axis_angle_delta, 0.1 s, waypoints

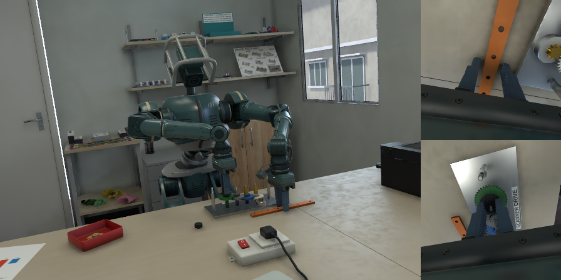R 504 -37 828, -1 0 -100, -100 -1 1, 17. L 608 130 764, 0 0 -100, -100 0 0, 35. Base. Camera 1726 -459 1233, -94 29 -17, 31 94 -10

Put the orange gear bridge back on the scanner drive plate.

right position: 0.0 0.0 -0.1; rotation: -0.68 -0.43 -0.59 0.3; gripper: 3.1
left position: 0.0 0.1 -0.1; rotation: -0.28 -0.54 -0.80 0.4; gripper: 1.0
base: 0.0 0.0 0.0
